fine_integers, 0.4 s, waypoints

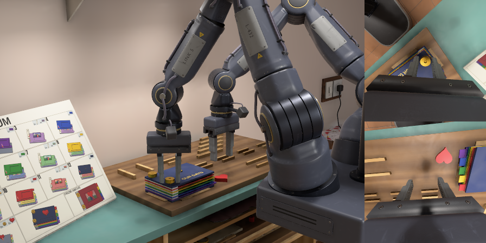R 417 33 74, 0 0 -100, -1 100 0, 60. L 370 286 79, 0 0 -100, 68 74 0, 31. Base. Camera -524 1078 519, 71 -67 -24, -69 -73 -2
41712,3329,7365,170,-31370,-51,5991,36979,28605,7862,-11392,-29274,-17,3056,0,0,0

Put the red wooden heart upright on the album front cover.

41706,3338,7353,170,-31382,-55,5991,36905,28668,7846,3597,-31195,15,3056,4,-1,-1
